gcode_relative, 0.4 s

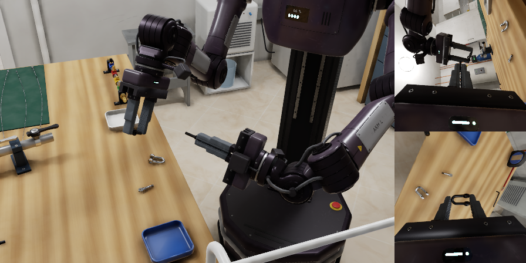R 645 -229 135, 49 -2 -87, 86 -11 49, 39. L 623 -81 139, -2 -99 14, 39 -13 -91, 2. Camera 1267 219 665, -73 -36 -58, -44 90 1

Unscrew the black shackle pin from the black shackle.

T1 G91 G1 X60.7 Y27.2 Z-47.3 A7.4 B10.0 C-11.8 S29.0
T2 G91 G1 X-0.1 Y5.1 Z-1.5 A0.0 B0.0 C0.0 S0.0
